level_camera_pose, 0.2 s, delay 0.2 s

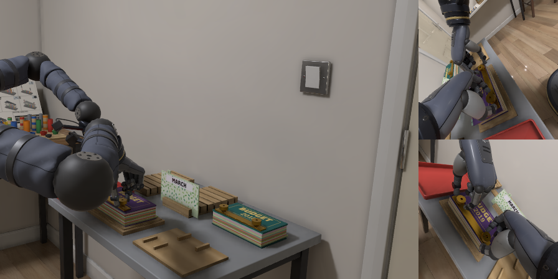R -211 403 1080, 0 100 0, 41 0 91, 18, tips 15 24 124, 15 70 125, 7 43 74, -10 40 66, -22 39 60. L -288 403 1171, -1 100 0, -67 -1 74, 19, tips 15 -23 124, 15 -71 125, 6 -43 74, -10 -40 66, -22 -39 60. Base. Camera 482, 1 21 98, 100 -4 0
R447601520500600500541500591018t500500500i500500500m500500500r500500500l500500500 L428601543499600500433499574019t500500500i500500500m500500500r500500500l500500500 B500500500

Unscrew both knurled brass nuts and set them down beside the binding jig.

R447601520500600500585500553014t500504500i500495500r500500499 L428601543499600501487499599015t500496501i500505500r500500499
